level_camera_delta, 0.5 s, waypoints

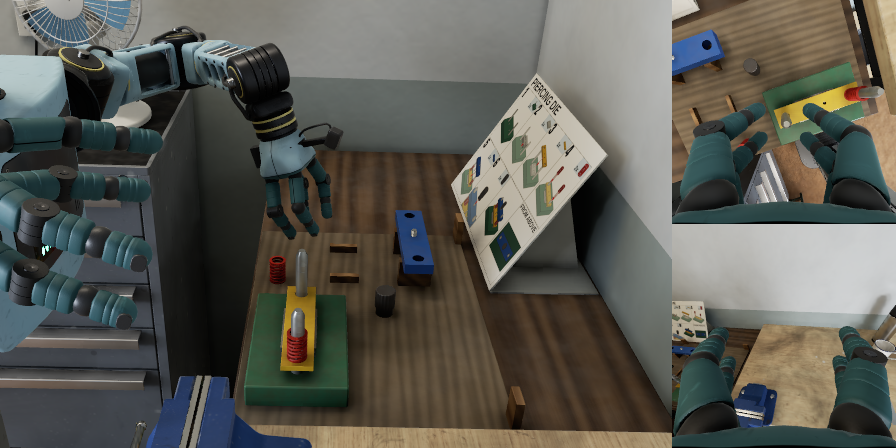R -115 204 372, 94 29 17, 16 4 -99, 112, tips 19 -66 131, 19 66 131, -19 66 131, -19 -66 131. L -24 505 922, 32 94 -12, -33 -1 -94, 38, tips 19 27 131, 19 -27 131, -19 -27 131, -19 27 131. Base. Camera 704, 2 48 87, 100 -3 0

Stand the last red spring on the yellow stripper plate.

R500500500500500500500 L463612620505483515501t500500500i500500500m500500499r500500500 B500500500
